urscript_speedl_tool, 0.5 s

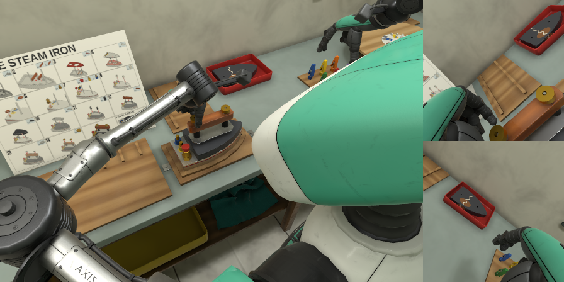R 322 413 652, 0 100 1, -45 -1 89, 96, tips 15 -12 123, 24 106 124, 6 106 125, -10 40 66, -21 39 59. L -52 502 529, -1 100 5, 32 5 -95, 18, tips 15 -24 124, 15 -71 125, 7 -43 74, -10 -41 66, -21 -39 60. Base. Camera 655, -1 75 67, 100 2 0

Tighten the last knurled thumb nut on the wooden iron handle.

speedl(in_tool([0.000, 0.000, 0.000, 0.00, 0.00, 0.00]), a=5) # right
rq_move(0) # right
set_thumb([0.000, 0.000, 0.000]) # right
set_index([0.000, 0.000, 0.000]) # right
set_middle([0.000, 0.000, 0.000]) # right
set_ring([0.000, 0.000, 0.000]) # right
set_little([0.000, 0.000, 0.000]) # right
speedl(in_tool([-0.001, 0.001, 0.000, -0.01, -0.10, -2.23]), a=5) # left
rq_move(205) # left
set_thumb([0.000, 0.000, 0.000]) # left
set_index([0.000, 0.000, 0.000]) # left
set_middle([0.000, 0.000, 0.000]) # left
set_ring([0.000, 0.000, 0.000]) # left
set_little([0.000, 0.000, 0.000]) # left
set_base([0.000, 0.000, 0.000])
